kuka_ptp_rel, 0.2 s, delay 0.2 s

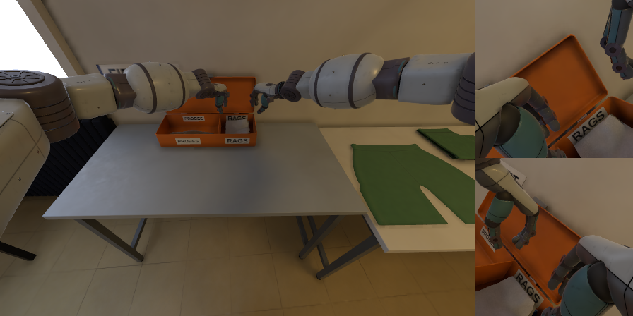R joints 122 33 -119 76 71 -13 37, 973 -96 1028, 31 19 -93, 80 47 37, 30, tips 21 33 154, 30 83 155, 6 83 155. L joints 113 27 -104 70 53 -36 55, 1010 79 1007, 27 -7 -96, -94 20 -28, 29, tips 21 -33 153, 30 -83 154, 6 -83 154. Torso joints 482. Base. Head 0 45. Camera 196 0 1447, 71 0 -71, 0 -100 0

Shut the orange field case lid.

R: PTP_REL {A1 -0.18, A2 0.98, A3 0.48, A4 0.84, A5 -1.04, A6 0.59, A7 0.30}
L: PTP_REL {A1 -0.02, A2 0.16, A3 0.18, A4 0.44, A5 -1.11, A6 -0.54, A7 1.10}
L: GRIP(28.9)
